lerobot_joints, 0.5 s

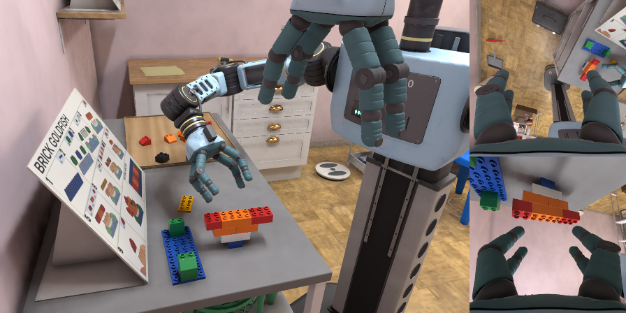R joints 54 61 -58 104 -60 65 27, 456 -123 131, -3 80 -59, -100 -3 2, 71, tips 19 -42 131, 19 45 131, -19 44 131, -19 -43 131. L joints 127 6 -112 26 -58 115 -69, 559 164 406, 0 0 -100, 0 -100 0, 112, tips 19 66 131, 19 -66 131, -19 -66 131, -19 66 131. Torso joints 680. Base. Camera 837 367 511, -56 -69 -45, -79 61 4
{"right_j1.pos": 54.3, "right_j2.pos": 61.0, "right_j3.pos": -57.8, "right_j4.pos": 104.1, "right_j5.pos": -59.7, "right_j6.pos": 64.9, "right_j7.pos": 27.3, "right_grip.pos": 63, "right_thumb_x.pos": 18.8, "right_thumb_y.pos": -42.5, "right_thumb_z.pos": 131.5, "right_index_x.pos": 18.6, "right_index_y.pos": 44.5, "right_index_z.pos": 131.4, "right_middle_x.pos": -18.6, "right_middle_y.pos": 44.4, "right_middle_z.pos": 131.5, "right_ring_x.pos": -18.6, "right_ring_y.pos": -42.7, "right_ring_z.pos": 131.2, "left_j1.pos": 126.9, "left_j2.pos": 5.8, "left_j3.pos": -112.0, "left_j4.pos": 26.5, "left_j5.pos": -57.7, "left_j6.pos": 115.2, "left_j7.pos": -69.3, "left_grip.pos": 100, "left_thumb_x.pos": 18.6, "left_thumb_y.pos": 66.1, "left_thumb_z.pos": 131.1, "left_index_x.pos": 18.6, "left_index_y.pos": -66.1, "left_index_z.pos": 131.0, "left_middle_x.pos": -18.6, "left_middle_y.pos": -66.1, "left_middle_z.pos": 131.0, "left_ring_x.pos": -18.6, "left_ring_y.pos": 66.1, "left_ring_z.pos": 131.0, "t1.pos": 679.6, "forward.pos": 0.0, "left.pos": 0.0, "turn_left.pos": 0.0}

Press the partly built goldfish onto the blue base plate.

{"right_j1.pos": 76.8, "right_j2.pos": 37.3, "right_j3.pos": -70.5, "right_j4.pos": 91.6, "right_j5.pos": -78.4, "right_j6.pos": 96.2, "right_j7.pos": 16.5, "right_grip.pos": 40, "right_thumb_x.pos": 18.8, "right_thumb_y.pos": -29.2, "right_thumb_z.pos": 131.0, "right_index_x.pos": 18.6, "right_index_y.pos": 30.9, "right_index_z.pos": 131.4, "right_middle_x.pos": -18.6, "right_middle_y.pos": 30.8, "right_middle_z.pos": 131.5, "right_ring_x.pos": -18.6, "right_ring_y.pos": -29.4, "right_ring_z.pos": 130.8, "left_j1.pos": 127.1, "left_j2.pos": 6.2, "left_j3.pos": -111.9, "left_j4.pos": 27.3, "left_j5.pos": -57.6, "left_j6.pos": 115.0, "left_j7.pos": -68.9, "left_grip.pos": 100, "left_thumb_x.pos": 18.6, "left_thumb_y.pos": 66.1, "left_thumb_z.pos": 131.0, "left_index_x.pos": 18.6, "left_index_y.pos": -66.1, "left_index_z.pos": 131.0, "left_middle_x.pos": -18.6, "left_middle_y.pos": -66.1, "left_middle_z.pos": 131.0, "left_ring_x.pos": -18.6, "left_ring_y.pos": 66.1, "left_ring_z.pos": 131.0, "t1.pos": 680.3, "forward.pos": 0.0, "left.pos": -0.1, "turn_left.pos": 0.0}
